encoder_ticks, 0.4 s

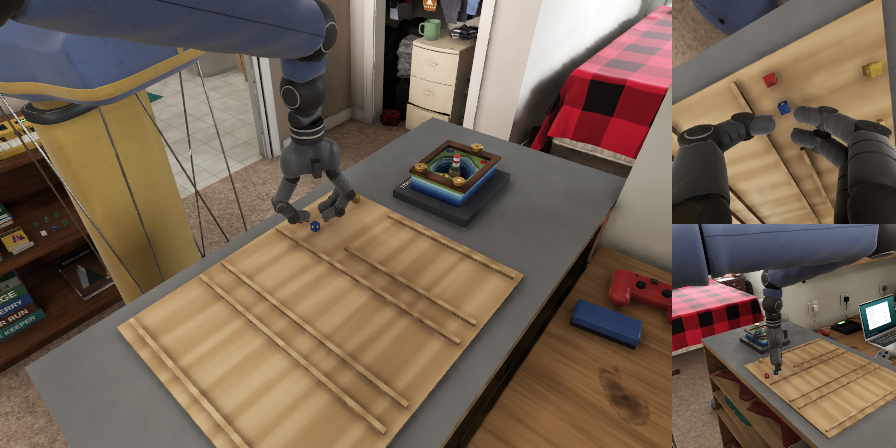R joints 92 35 -113 119 -70 -9 128, 611 -137 907, 0 1 -100, 72 69 1, 19, tips 0 -22 159, 15 20 160, -15 19 160. Torso joints 808. Camera 953 -727 1438, -35 69 -63, 91 42 -4
3100,2449,758,3406,1257,1943,3507,19,0,-22,159,15,20,160,-15,19,160,808

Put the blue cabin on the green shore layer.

3093,2448,754,3401,1263,1936,3499,20,0,-22,159,15,20,160,-15,20,160,808
